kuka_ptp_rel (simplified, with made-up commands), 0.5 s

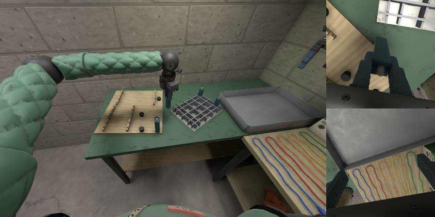R joints -3 108 9 97 109 -93 9, 624 -714 350, 0 0 -100, 0 -100 0, 110. L joints 92 27 -89 114 88 -90 28, 653 -52 165, 7 -1 -100, -86 -51 -5, 24. Torso joints 600. Base. Head -2 43. Camera 144 -8 563, 72 -2 -69, -3 -100 0

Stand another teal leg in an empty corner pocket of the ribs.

R: PTP_REL {A1 0.00, A2 0.18, A3 0.14, A4 -0.04, A5 0.16, A6 -0.11, A7 0.03}
L: PTP_REL {A1 0.45, A2 -10.28, A3 -1.08, A4 0.67, A5 -3.29, A6 0.38, A7 14.19}
L: GRIP(0.0)
SET_torso({t1 -2.3})
